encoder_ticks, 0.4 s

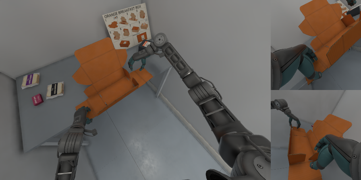R joints 54 33 -31 67 92 -85 -50, 631 -219 933, -8 25 -96, 36 91 21, 46, tips 15 17 124, 21 77 125, 4 77 125, -12 77 122. L joints -3 25 -19 129 2 -67 32, 488 167 828, 27 -10 -96, -96 3 -28, 45, tips 15 -17 124, 21 -77 125, 4 -77 125, -13 -78 122. Torso joints 288. Base. Camera 221 -27 1435, 45 -20 -87, -41 -91 0
2661,2425,1692,2808,3091,1085,1473,46,15,17,124,21,77,125,4,77,125,-12,77,122,2011,2330,1828,3519,2068,1289,2412,45,15,-17,124,21,-77,125,4,-77,125,-13,-78,122,288,0,0,2048

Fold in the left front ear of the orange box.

2685,2385,1613,2889,3032,1071,1380,46,15,17,124,21,77,125,4,77,125,-12,77,122,1744,2196,1720,3580,1482,1436,2683,45,15,-17,124,21,-77,125,4,-77,125,-13,-78,122,288,0,0,2048
